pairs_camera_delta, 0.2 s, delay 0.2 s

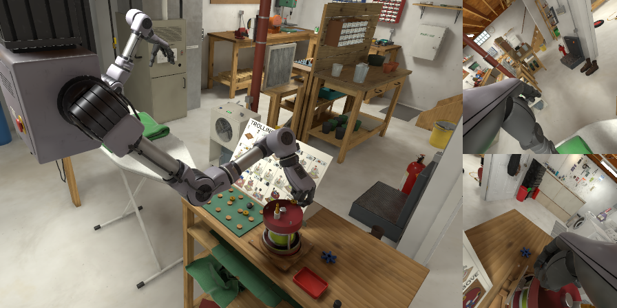R 232 159 1026, -6 86 51, 69 41 -60, 0, tips 16 48 119, 21 57 124, 5 54 122, -12 42 56, -27 39 51. L -334 -438 1459, -7 86 51, -73 30 -61, 96, tips 15 12 123, 26 -105 124, 5 -106 125, -16 -106 122, -40 -102 103. Base. Camera 805, 7 -86 -51

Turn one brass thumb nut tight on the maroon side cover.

R: position x=-7 y=+7 z=+3 rotation rx=-0.1 ry=-0.2 rz=+0.8 grip=+11 thumb thumb_x=-1 thumb_y=-13 thumb_z=+4 index index_x=+0 index_y=+2 index_z=+2 middle middle_x=+0 middle_y=+9 middle_z=+5 ring ring_x=+0 ring_y=-2 ring_z=+10 little little_x=+0 little_y=-1 little_z=+8 | L: position x=-1 y=+1 z=+0 rotation rx=-0.1 ry=-0.1 rz=+0.1 thumb thumb_x=+0 thumb_y=+0 thumb_z=+0 | base forward=+0 left=+0 turn_left=+0.0
